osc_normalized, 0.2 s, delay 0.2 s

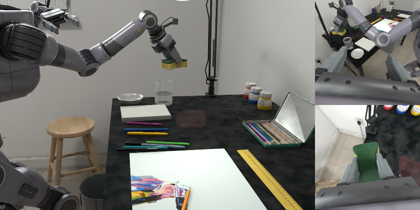R 630 -357 934, 59 -20 -79, -30 -95 1, 43. L 399 50 1062, -1 -94 -33, -97 9 -23, 94. Camera -412 -1098 1158, 74 59 -32, 62 -78 0

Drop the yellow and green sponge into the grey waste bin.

[0.015, 0.293, -0.038, 0.006, 0.032, 0.221, 0.13, 0.000, 0.000, 0.000, 0.000, 0.000, 0.000, -1.00]
